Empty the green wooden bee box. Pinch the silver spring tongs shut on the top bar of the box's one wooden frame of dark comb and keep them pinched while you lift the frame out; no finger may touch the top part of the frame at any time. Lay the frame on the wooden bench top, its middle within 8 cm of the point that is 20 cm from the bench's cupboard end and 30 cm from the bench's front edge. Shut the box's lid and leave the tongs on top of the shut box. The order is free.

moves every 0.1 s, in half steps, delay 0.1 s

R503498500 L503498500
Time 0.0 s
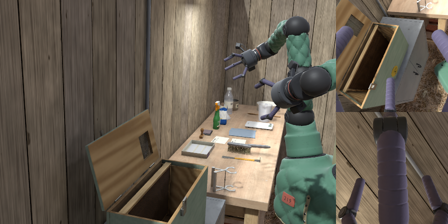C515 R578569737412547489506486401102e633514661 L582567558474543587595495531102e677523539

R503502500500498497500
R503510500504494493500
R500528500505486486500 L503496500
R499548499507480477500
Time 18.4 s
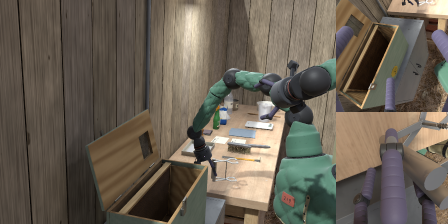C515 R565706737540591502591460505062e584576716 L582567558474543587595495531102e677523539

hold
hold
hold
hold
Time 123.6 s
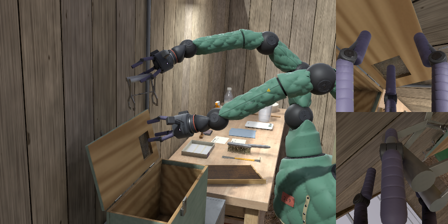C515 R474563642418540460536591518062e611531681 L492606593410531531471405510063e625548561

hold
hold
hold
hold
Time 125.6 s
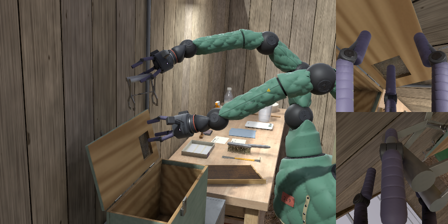C515 R474563642418540460536591518062e611531681 L492606593410531531471405510063e625548561

hold
hold
hold
hold
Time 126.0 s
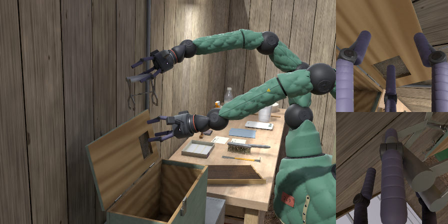C515 R474563642418540460536591518062e611531681 L492606593410531531471405510063e625548561

hold
hold
hold
hold
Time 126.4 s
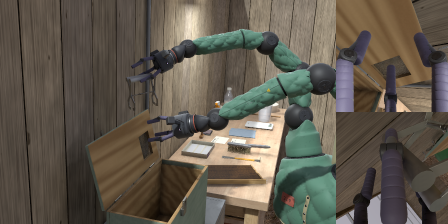C515 R474563642418540460536591518062e611531681 L492606593410531531471405510063e625548561

hold
hold
hold
hold
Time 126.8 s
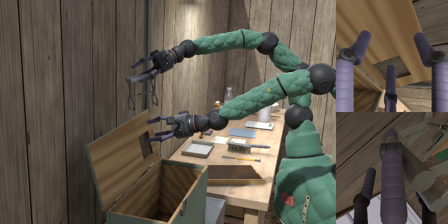C515 R474563642418540460536591518062e611531681 L492606593410531531471405510063e625548561

hold
hold
hold
hold
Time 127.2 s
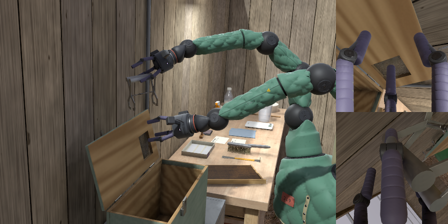C515 R474563642418540460536591518062e611531681 L492606593410531531471405510063e625548561

hold
hold
hold
hold
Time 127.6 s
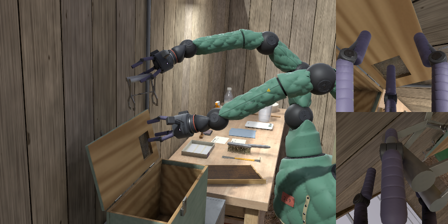C515 R474563642418540460536591518062e611531681 L492606593410531531471405510063e625548561

hold
hold
hold
hold
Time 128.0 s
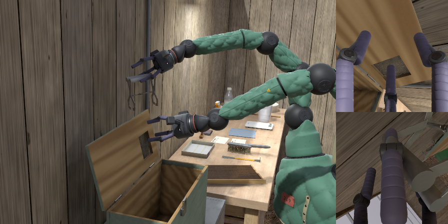C515 R474563642418540460536591518062e611531681 L492606593410531531471405510063e625548561

hold
hold
hold
hold
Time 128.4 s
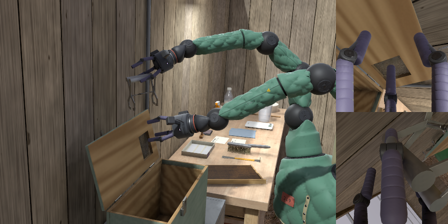C515 R474563642418540460536591518062e611531681 L492606593410531531471405510063e625548561

hold
hold
hold
hold
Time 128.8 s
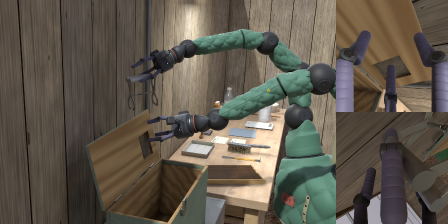C515 R474563642418540460536591518062e611531681 L492606593410531531471405510063e625548561

hold
hold
hold
hold
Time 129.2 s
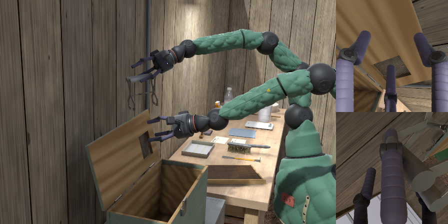C515 R474563642418540460536591518062e611531681 L492606593410531531471405510063e625548561

hold
hold
hold
R505500497499500504500
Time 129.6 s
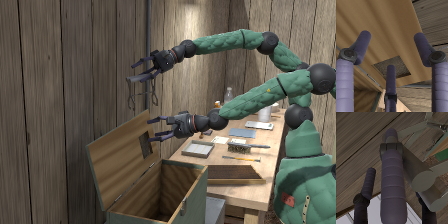C515 R474563642418540460536591518062e611531681 L492606593410531531471405510063e625548561

R505508497498502509500
R504522496495504514500
R504536498494504516500
R504554498494504513500
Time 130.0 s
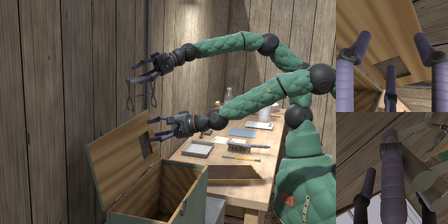C515 R474565641416536460532593516062e612532681 L492606593410531531471405510063e625548561

R504564501496502510500
R507566498497502506500
R507560498
R511544497
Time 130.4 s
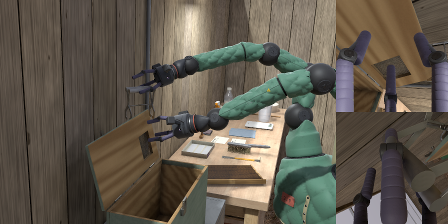C515 R474575641413530460527595513062e613542678 L492606593410531531471405510063e624548561

R515526495
R524508492
R531496490
R537488485
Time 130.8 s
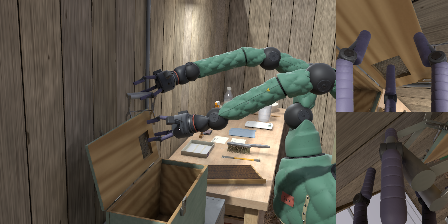C515 R476580641413530461527595513062e615547677 L492606593410531531471405510063e624548561

R543484485
R550482483
R554482481
R560486478
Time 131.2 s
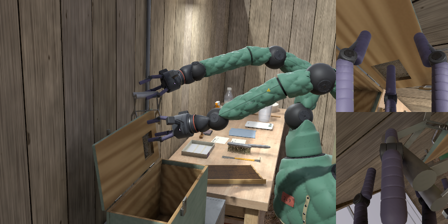C515 R482579639413530461527595513062e620545678 L492606593410531531471405510063e625548561

R564488477
R565494478
R564496479
R558500480
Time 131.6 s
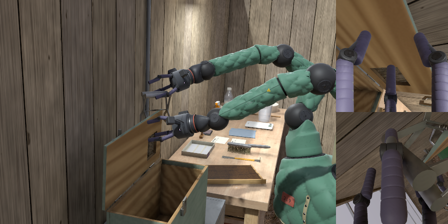C515 R491577635413530461527595513062e628543679 L492606593410531531471405510063e624548561

R554502481
R547500483 L503498500
R543492485
R532476488
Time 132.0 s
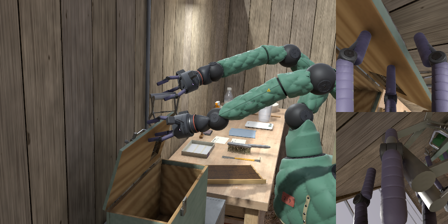C515 R500578633413530461528595513062e635543680 L492606593410531531471405510063e624548561

R524458492
R514440494
R508432497503498500500 L504496498
R505432497509496502500 L511500497
